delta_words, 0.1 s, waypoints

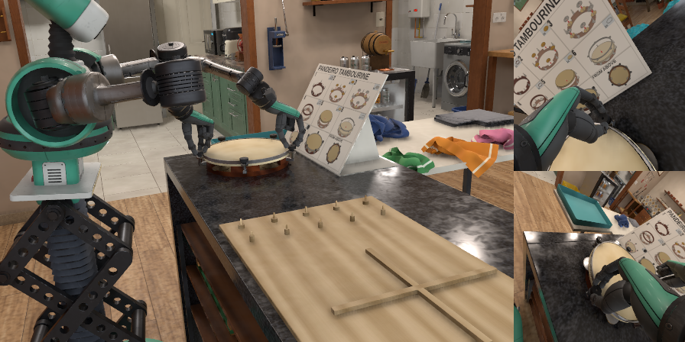R -196 377 1438, 3 100 3, 57 -4 82, 17, tips 15 31 124, 24 62 125, 6 64 125, -10 42 56, -22 42 51. L 79 372 1433, 3 100 1, -93 4 -35, 16, tips 16 -32 124, 23 -63 125, 6 -63 125, -10 -42 56, -22 -42 51. Base. Camera 444, -2 30 95, 100 6 0

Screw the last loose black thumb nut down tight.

R right 0 tipaway 0 close 14t501510497i499495498m500495498r500500500l500500500 L left 1 near 1 cw 43 close 15t500488497i499505499m500506497r500500500l500500500 B500500500
